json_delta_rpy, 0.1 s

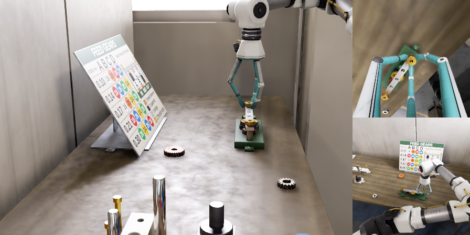R 204 -530 967, 0 0 -100, -75 66 0, 23, tips 0 -17 199, 16 10 199, -16 9 199. Base. Camera 1200 429 1324, -57 -77 -28, -80 60 -1

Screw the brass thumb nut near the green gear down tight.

{"arm": {"position": {"x": 0.0, "y": -0.3, "z": -0.4}, "rotation": {"roll": 0.0, "pitch": -0.1, "yaw": -11.9}, "grip": 0.05}}
